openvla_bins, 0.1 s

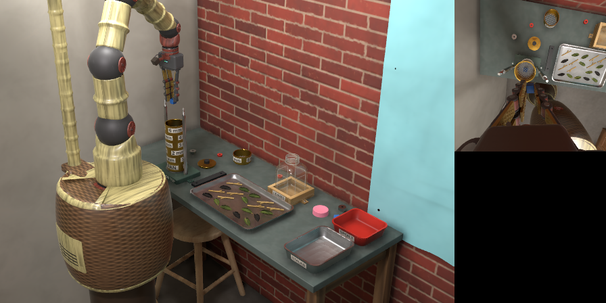R -215 -218 2506, 1 90 45, 78 27 -57, 18. Base. Camera 2046, 0 -89 -45

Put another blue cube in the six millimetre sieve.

128 137 139 128 136 132 20 128 128 128
